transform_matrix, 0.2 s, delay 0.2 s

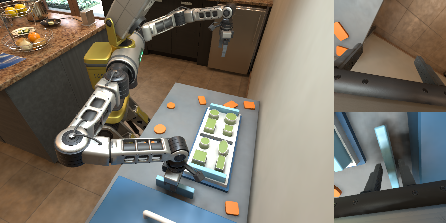R 278 -466 60, -1 1 -100, -34 -94 0, 34. L 535 275 231, 0 0 -100, 0 100 0, 110. Base. Camera 266 -842 767, -3 74 -68, 100 4 0
right matrix: 0.941 -0.338 -0.005 0.278 -0.338 -0.941 0.006 -0.466 -0.007 -0.003 -1.000 0.060; gripper: 0.034
left matrix: -1.000 -0.001 -0.001 0.535 -0.001 1.000 0.000 0.275 0.001 0.000 -1.000 0.231; gripper: 0.110
base: 0.000 0.000 0.000

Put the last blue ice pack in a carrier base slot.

right matrix: 0.941 -0.338 -0.001 0.278 -0.338 -0.941 -0.002 -0.466 0.000 0.003 -1.000 0.045; gripper: 0.000
left matrix: -1.000 -0.001 -0.001 0.534 -0.001 1.000 0.000 0.275 0.001 0.000 -1.000 0.232
